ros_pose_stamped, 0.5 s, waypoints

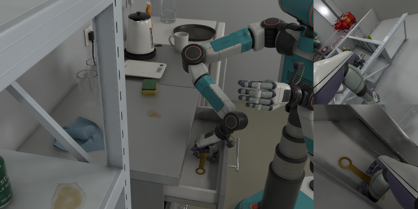R 453 -92 726, -1 0 -100, 70 -71 -1, 8, tips 18 27 105, 18 67 105, 7 33 77, -8 29 70, -17 31 62. L 539 131 1192, 69 -72 4, -67 -65 -37, 93, tips 15 10 122, 21 -103 119, 4 -105 123, -13 -106 119, -28 -101 98. Camera 1182 701 1635, -46 -72 -52, -85 53 1
right_pose: {position: {x: 0.4531, y: -0.0922, z: 0.7256}, orientation: {x: -0.925, y: -0.380, z: 0.003, w: 0.002}}
right_gripper: {position: 0.0080}
right_thumb: {thumb_x: 0.0185, thumb_y: 0.0269, thumb_z: 0.1046}
right_index: {index_x: 0.0176, index_y: 0.0669, index_z: 0.1051}
right_middle: {middle_x: 0.0067, middle_y: 0.0329, middle_z: 0.0771}
right_ring: {ring_x: -0.0079, ring_y: 0.0295, ring_z: 0.0696}
right_little: {little_x: -0.0171, little_y: 0.0305, little_z: 0.0620}
left_pose: {position: {x: 0.5390, y: 0.1312, z: 1.1924}, orientation: {x: 0.575, y: -0.388, z: 0.703, w: 0.156}}
left_gripper: {position: 0.0931}
left_thumb: {thumb_x: 0.0150, thumb_y: 0.0097, thumb_z: 0.1220}
left_index: {index_x: 0.0213, index_y: -0.1034, index_z: 0.1191}
left_middle: {middle_x: 0.0040, middle_y: -0.1049, middle_z: 0.1229}
left_ring: {ring_x: -0.0126, ring_y: -0.1056, ring_z: 0.1194}
left_little: {little_x: -0.0284, little_y: -0.1015, little_z: 0.0984}

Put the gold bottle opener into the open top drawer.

right_pose: {position: {x: 0.4527, y: -0.0921, z: 0.7257}, orientation: {x: -0.925, y: -0.380, z: 0.004, w: 0.002}}
right_gripper: {position: 0.0084}
right_thumb: {thumb_x: 0.0185, thumb_y: 0.0259, thumb_z: 0.1046}
right_middle: {middle_x: 0.0067, middle_y: 0.0329, middle_z: 0.0773}
right_ring: {ring_x: -0.0080, ring_y: 0.0294, ring_z: 0.0684}
right_little: {little_x: -0.0176, little_y: 0.0305, little_z: 0.0625}
left_pose: {position: {x: 0.5262, y: 0.1293, z: 1.1669}, orientation: {x: 0.567, y: -0.419, z: 0.696, w: 0.135}}
